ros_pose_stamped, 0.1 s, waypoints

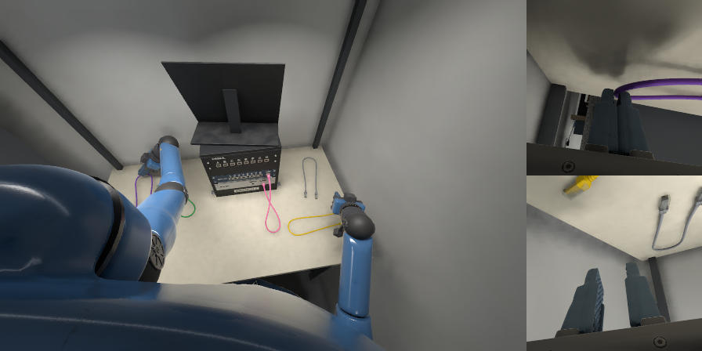R 539 -153 102, 78 7 -62, -9 100 0, 26. L 421 735 38, -44 65 -62, -83 -56 0, 4. Base. Camera 100 24 742, 56 19 -81, 32 -95 0
right_pose: {position: {x: 0.5388, y: -0.1526, z: 0.1017}, orientation: {x: -0.042, y: 0.898, z: 0.020, w: 0.438}}
right_gripper: {position: 0.0259}
left_pose: {position: {x: 0.4209, y: 0.7349, z: 0.0375}, orientation: {x: -0.794, y: 0.421, z: 0.386, w: 0.207}}
left_gripper: {position: 0.0045}
base: {forward: 0.0000, left: 0.0000, turn_left: 0.000}

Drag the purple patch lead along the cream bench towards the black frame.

right_pose: {position: {x: 0.5385, y: -0.1527, z: 0.1026}, orientation: {x: -0.042, y: 0.898, z: 0.020, w: 0.438}}
left_pose: {position: {x: 0.4207, y: 0.7345, z: 0.1543}, orientation: {x: -0.795, y: 0.422, z: 0.385, w: 0.205}}
left_gripper: {position: 0.0000}
base: {forward: -0.0004, left: -0.0003, turn_left: 0.000}
